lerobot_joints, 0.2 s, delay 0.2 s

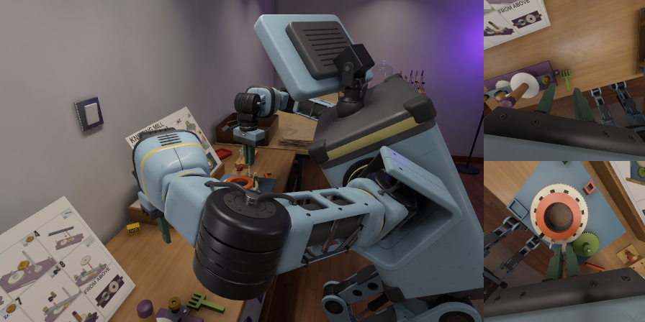R joints 127 38 -82 115 -80 98 17, 442 -143 192, 0 1 -100, 87 -49 -1, 8. L joints 150 57 -110 107 -73 91 17, 484 309 211, -1 -1 -100, -49 -87 1, 34. Torso joints 363. Base. Camera 168 761 620, 29 -86 -41, -95 -30 -4
{"right_j1.pos": 127.0, "right_j2.pos": 38.4, "right_j3.pos": -82.3, "right_j4.pos": 115.1, "right_j5.pos": -79.8, "right_j6.pos": 97.7, "right_j7.pos": 16.8, "right_grip.pos": 7, "left_j1.pos": 149.6, "left_j2.pos": 57.1, "left_j3.pos": -109.6, "left_j4.pos": 106.7, "left_j5.pos": -73.0, "left_j6.pos": 90.9, "left_j7.pos": 17.5, "left_grip.pos": 31, "t1.pos": 362.7, "forward.pos": 0.0, "left.pos": 0.0, "turn_left.pos": 0.0}

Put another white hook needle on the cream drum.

{"right_j1.pos": 126.0, "right_j2.pos": 39.1, "right_j3.pos": -82.7, "right_j4.pos": 115.9, "right_j5.pos": -80.6, "right_j6.pos": 97.1, "right_j7.pos": 16.7, "right_grip.pos": 5, "left_j1.pos": 149.6, "left_j2.pos": 57.1, "left_j3.pos": -109.6, "left_j4.pos": 106.7, "left_j5.pos": -73.0, "left_j6.pos": 91.0, "left_j7.pos": 17.5, "left_grip.pos": 31, "t1.pos": 362.7, "forward.pos": -0.2, "left.pos": 0.2, "turn_left.pos": 0.0}
